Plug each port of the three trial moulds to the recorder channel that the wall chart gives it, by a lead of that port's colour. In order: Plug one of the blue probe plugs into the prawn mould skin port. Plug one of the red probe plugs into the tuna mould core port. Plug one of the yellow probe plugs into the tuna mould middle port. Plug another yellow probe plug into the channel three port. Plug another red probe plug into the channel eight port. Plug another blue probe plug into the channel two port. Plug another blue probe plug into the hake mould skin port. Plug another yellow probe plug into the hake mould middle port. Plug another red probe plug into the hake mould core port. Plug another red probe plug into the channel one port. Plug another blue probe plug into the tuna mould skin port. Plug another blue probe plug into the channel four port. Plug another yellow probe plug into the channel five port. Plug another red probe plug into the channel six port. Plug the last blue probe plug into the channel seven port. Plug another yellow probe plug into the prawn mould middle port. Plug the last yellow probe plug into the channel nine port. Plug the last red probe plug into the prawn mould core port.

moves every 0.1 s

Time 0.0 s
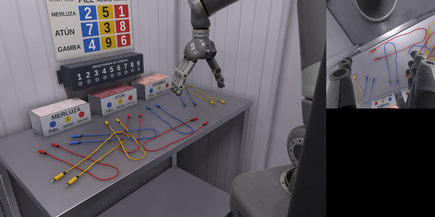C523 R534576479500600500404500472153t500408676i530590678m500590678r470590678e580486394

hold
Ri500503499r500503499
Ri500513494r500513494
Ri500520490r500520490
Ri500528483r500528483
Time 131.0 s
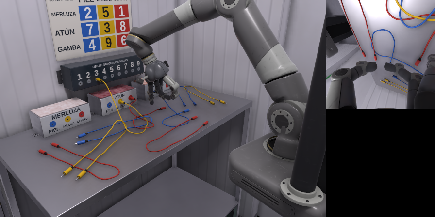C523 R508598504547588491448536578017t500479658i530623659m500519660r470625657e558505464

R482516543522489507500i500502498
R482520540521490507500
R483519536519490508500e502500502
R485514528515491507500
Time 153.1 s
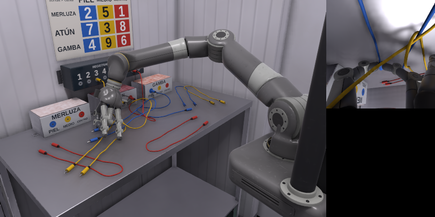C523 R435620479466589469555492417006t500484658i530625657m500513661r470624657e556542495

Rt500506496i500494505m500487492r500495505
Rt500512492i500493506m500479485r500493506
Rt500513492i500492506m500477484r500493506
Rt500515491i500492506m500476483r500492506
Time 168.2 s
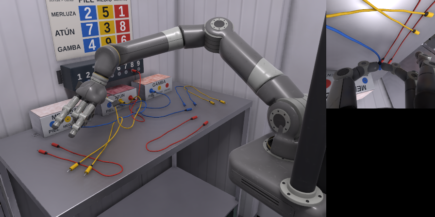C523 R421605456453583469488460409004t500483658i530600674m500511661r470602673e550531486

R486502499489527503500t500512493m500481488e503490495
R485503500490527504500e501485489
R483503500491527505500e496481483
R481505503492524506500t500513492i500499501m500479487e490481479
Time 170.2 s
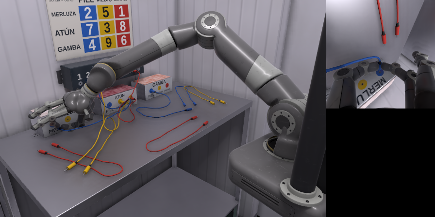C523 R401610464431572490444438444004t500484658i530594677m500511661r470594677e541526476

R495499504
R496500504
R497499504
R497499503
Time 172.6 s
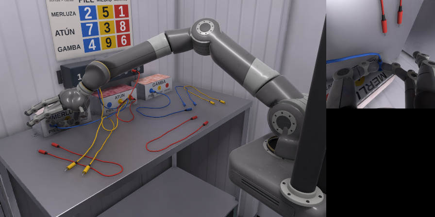C523 R395609470430571491444438444004t500484658i530595676m500511661r470595677e538532477

R500500502t500512492m500481487
R501500499t500504498m500493497
R501500498t500499500m500501500
R502500498t500498500m500502500
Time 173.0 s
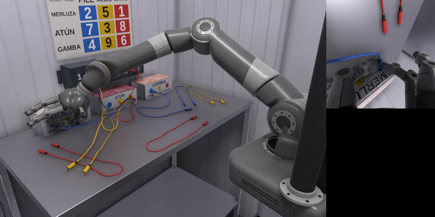C523 R395609469430571491444438444005t500483658i530595676m500511661r470595677e538531477

R504501495500499499500t500496500m500504500
R506502492500498499500t500495500m500505500
R506503491499498500500t500498500i500511494m500505500r500511494
R506503492499498500500i500514492r500516491
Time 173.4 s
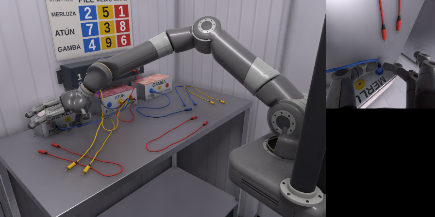C523 R398610466431571489445438444014t500480658i530600673m500516661r470600674e539530477

R504502496i500520488m500502499r500518489
Rt500501500i500517489r500516489
Ri500514491r500513490
Ri500508494r500510492
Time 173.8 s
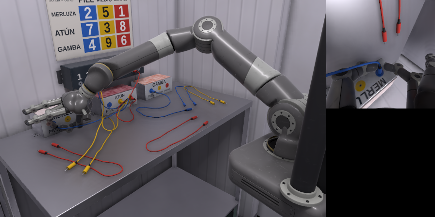C523 R399611465431572488446438443014t500480658i530619662m500517660r470617663e540530478

R500500500t500505500i500506495m500496500r500508494
Rm500495500
Rt500505500m500495500
Rt500504500m500495500
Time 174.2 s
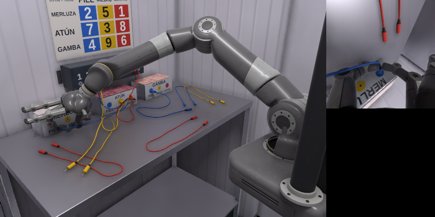C523 R399611465431572488446438443005t500485658i530624657m500513660r470625656e540530478

Rt500499500m500495500
Rm500495500
Rt500503498i500499501m500495497r500499501
Rt500510494i500494505m500487491r500496503
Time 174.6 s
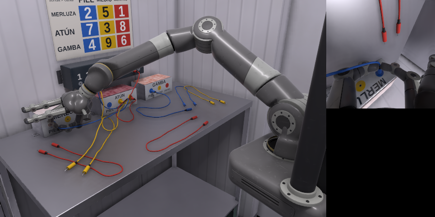C523 R399611465431572488446438443002t500484658i530624657m500509660r470625657e540530478

Rt500516491i500493506m500479485r500492507
Rt500516490i500492506m500477484r500492506
Ri500492506r500492506
Rt500515491i500492506r500492506
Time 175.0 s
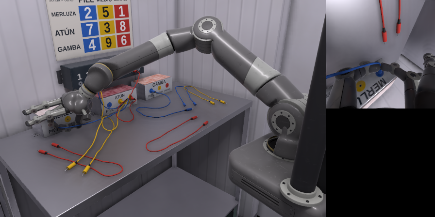C523 R399611465431572488446438443000t500487657i530615665m500508659r470615665e540530478

Rt500512493i500492505m500482488r500492505
Rt500509495i500492505m500487492r500492505
Rt500507496i500492505m500489494r500492505
R499500502i500492505r500492505
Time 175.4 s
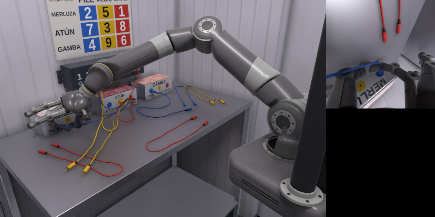C523 R399611465431572488446438443000t500487657i530606670m500509659r470607670e540530478

R498500503i500492505r500492505
R497499505t500508496i500493504m500488493r500493503
R496499506t500509495m500485491r500496502
R495499507t500511494i500498501m500483490r500498501
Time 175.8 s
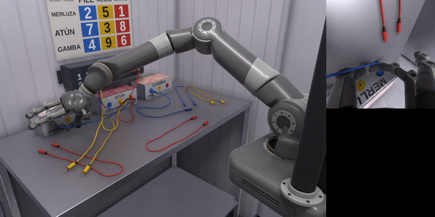C523 R398611466432572488445438443000t500487657i530598676m500509659r470598675e539531478

R495499508t500512493i500499500m500481488r500497501
R494499510t500514492m500479486
R493499511t500515491i500499500m500477484
Ri500498501
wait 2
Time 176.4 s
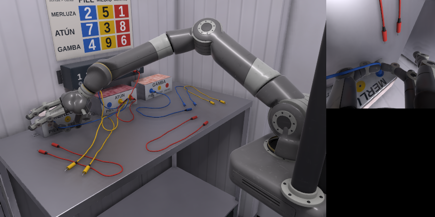C523 R398611466432572488445438443000t500487657i530595676m500509659r470594676e539532478

R497499505t500513493i500502499m500479487r500503499
R500499500t500505497i500514492m500491494r500514493
R500500499t500495500i500517491m500505499r500521487
R500500500t500492501i500525483m500510501r500524484
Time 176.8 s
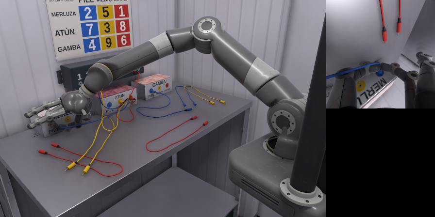C523 R398611466431571488445438443000t500486657i530606671m500510659r470606670e539530478

R501500500t500492501i500516489m500510501r500518487
R502499498i500512491
R503496498500499500500t500498500i500506495m500502500r500504496
R504492499
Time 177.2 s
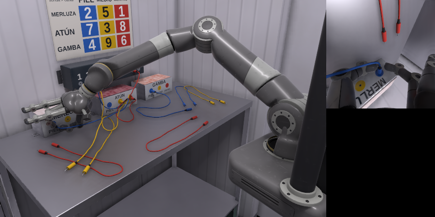C523 R399611465431572488446438443017t500479658i530623658m500519660r470623658e540530478

R505487500m500499500r500501499
R505482499
R504479499
R504477498
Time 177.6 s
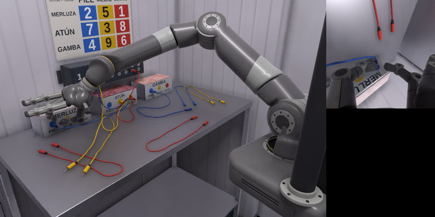C523 R401603465431571488446438443016t500479658i530625657m500518660r470625657e543526477

R503478495
R503482493
R502490496
hold
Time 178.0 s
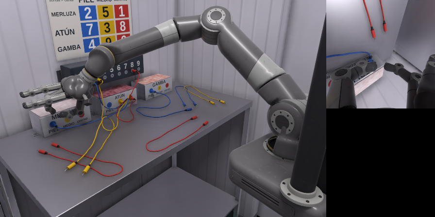C523 R402596463431572488446438443016t500479658i530625657m500518660r470625657e545522475

hold
hold
R504500493502494498500
R508500486504486497500
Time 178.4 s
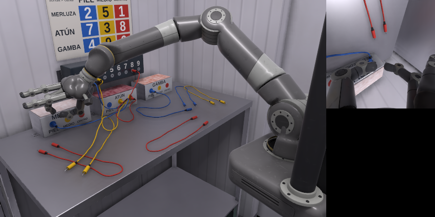C523 R403596461433573486447440440016t500479658i530625657m500518660r470625657e545523476

R511500481506479496500
R513501476508474495500
R513501473509472496500
R514501472510471497500
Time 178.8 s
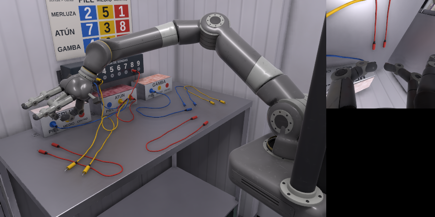C523 R409596451444578473471451418016t500479658i530625657m500518660r470625657e545528480

R515501472510471497500
R515500471510471498500
R514501471510471500500
R514501472510471501500
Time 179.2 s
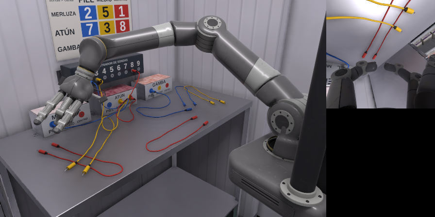C523 R416596439459584465509465407016t500479658i530625657m500518660r470625657e542530479

R515502471510471502500
R515502470509471503500e493504498
R516502471509471504500e494504499
R515504473508472505500
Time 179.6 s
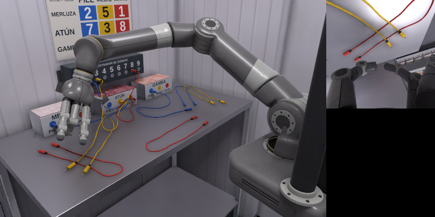C523 R423597427471588462551481416016t500479658i530625657m500518660r470625657e539531478

R513511474507475505500
R511519478505479505500
R508523489503487503500
R504522499
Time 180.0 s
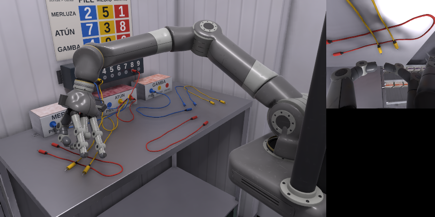C523 R428603418476589461575491434016t500479658i530625657m500518660r470625657e538533478

R501515500
R499507499
R499502498
hold
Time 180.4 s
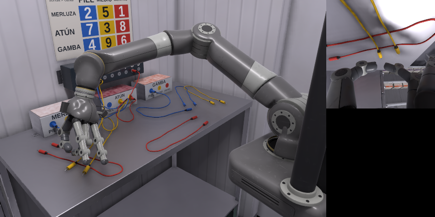C523 R428609418476589461576491435016t500479658i530625657m500518660r470625657e537535479

hold
hold
R501510499500502500500
R501521499500503500500
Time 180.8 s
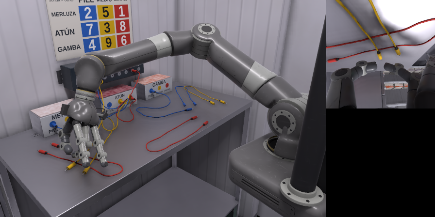C523 R428612417476589461574491434016t500479658i530625657m500518660r470625657e537535479

R501523499
R500518500
R501513500
R501509500
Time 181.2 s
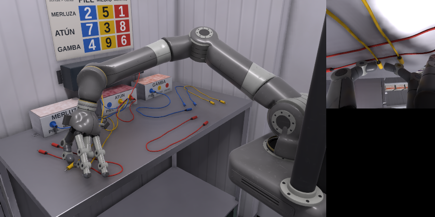C523 R429620417475589461574491433016t500479658i530625657m500518660r470625657e536538480

hold
hold
hold
Rt500500501
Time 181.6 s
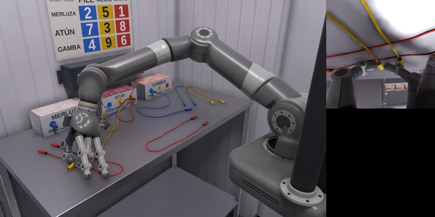C523 R429620417475589461574492433016t500479657i530625657m500518660r470625657e536538480

hold
Rt500504500m500495500
Rt500505500
Rm500495500
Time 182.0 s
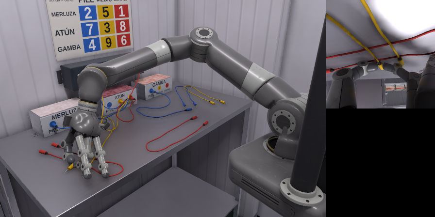C523 R429620418475589461574492433009t500482657i530625657m500515660r470625657e536538480

Rt500504500m500495500
Rt500502499i500499501m500495498r500499501
Ri500498502m500495497r500496503
Rt500502499i500497503m500494497r500495505
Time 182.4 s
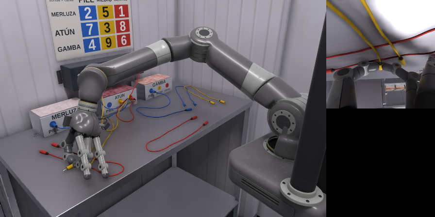C523 R429620417475589461574492433005t500484657i530624658m500512660r470622659e536538480

Ri500497503r500495505
Rt500503499i500497502r500496504
Ri500497502m500494497r500498501
Rt500504498m500493496
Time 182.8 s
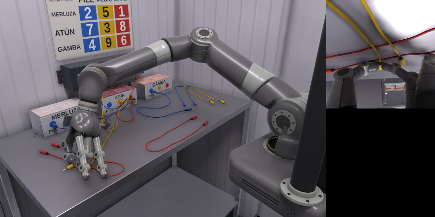C523 R429620417476589461574491433005t500484658i530619662m500512660r470618663e536539480

R499500500t500505498i500499501m500492496r500501499
R499499501r500495503
R500499500t500506497m500491495r500494504
R500495500i500499501m500490495r500494505
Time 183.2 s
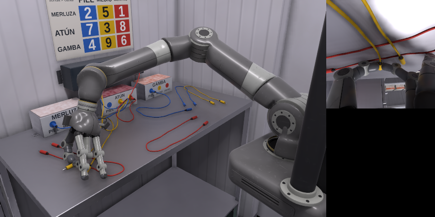C523 R429620417476589461574491433005t500484658i530618663m500512660r470614665e535539480

R499489501t500507496m500489494r500496503
R499483502500501500500e503496500
R499477504499502500500t500508496i500499501m500487493r500498501
R497475509498507498500i500498501m500486492r500498501
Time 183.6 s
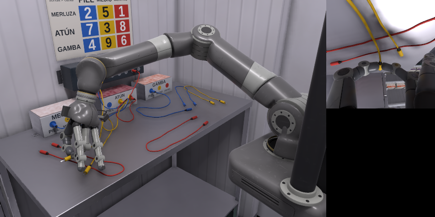C523 R428611419475589461572490431005t500484658i530617664m500512660r470610668e537536480

R497477517496516496500
R497482522494523494500t500510495i500499501m500485491r500497502
R498488525492525494500i500495504m500484490r500497502
R498492525492525496500
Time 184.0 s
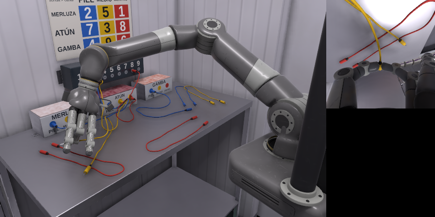C523 R426604429469587462543477413004t500484658i530614666m500512660r470607670e541531480

R498494524492525496500t500511493i500498501m500482489r500497502
R499494523491525497500
R498494523491525498500t500512493i500502499m500481489r500497502
R499494524491525499500i500496502m500480488r500497501
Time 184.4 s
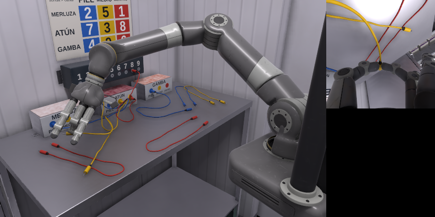C523 R425601439459584465506464407004t500484658i530613667m500512661r470604672e548528482

R499494524491525500500t500513492i500494504m500480487r500497501e518493505
R499495524491524501500
R498495525491525502500t500514491i500495503m500479486r500498501
R496496527491525503500
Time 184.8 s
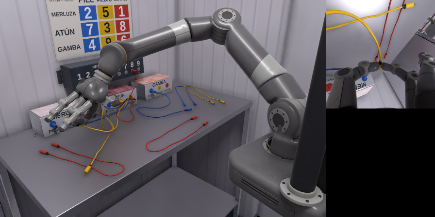C523 R423599450446579472472451417004t500484659i530605671m500511661r470601673e555524484

R494496530492525503500t500515490i500497502m500477484r500497502
R490499537493524504500i500496502r500497502
R486502541493521504500
R485510538495517504500t500516490m500476483r500497501
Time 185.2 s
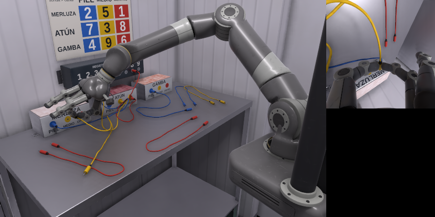C523 R417599467434573483450441437004t500484659i530601674m500512661r470598675e558520482

R488519529497512503500t500516489i500497501m500475482r500497501
R494523515499506502500i500496502
R500521505500502501500
R502515501i500496502r500499501
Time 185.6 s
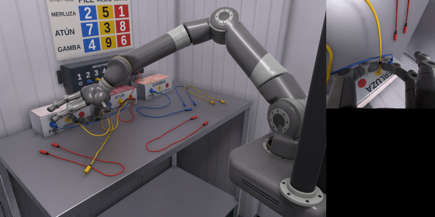C523 R415608473431572487446438443004t500484659i530597675m500512661r470596676e555523483

R499508500
R497503501
R498501501
hold
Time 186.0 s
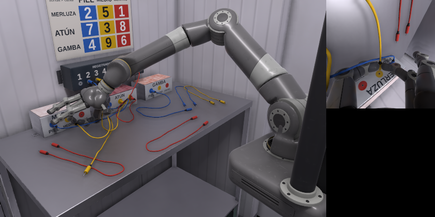C523 R414610473431572488446438443004t500484659i530595676m500512661r470595676e554524483

R500500500
hold
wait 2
R496499505499499499500
R492498510498498498500
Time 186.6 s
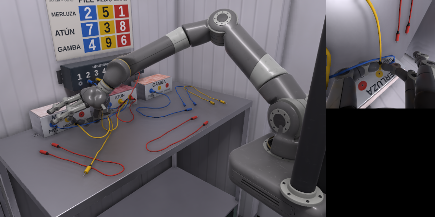C523 R414610473432572487446438443004t500484659i530595676m500512661r470595676e553526484

R492499510498499498500
R494499506
R496499503
R497500504
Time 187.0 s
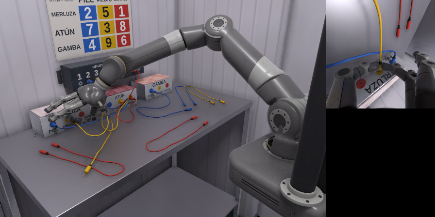C523 R410609477433573485445438443004t500484659i530595676m500512661r470595676e551530486

R497500504
R498500503
R499500502
hold
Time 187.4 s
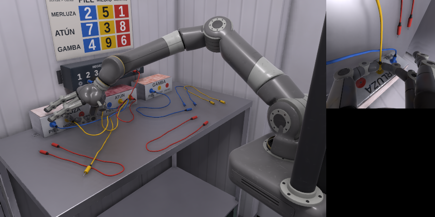C523 R409609478433573485445438443004t500484659i530595676m500512661r470595676e550531486

hold
R498499503
R496499505
R495500506
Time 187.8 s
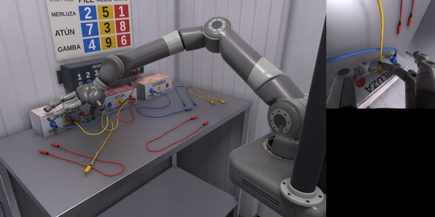C523 R409609478434573485445438443004t500484659i530595676m500511661r470595676e550531486

R495500507
R496499507
R495499508
R495500508
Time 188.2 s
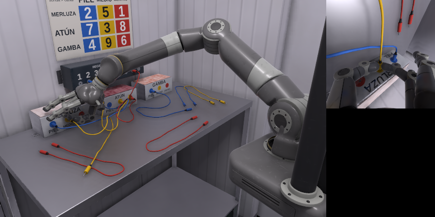C523 R408609480434573485445438443004t500484659i530595676m500512661r470595676e549533486

R495500507
hold
hold
hold
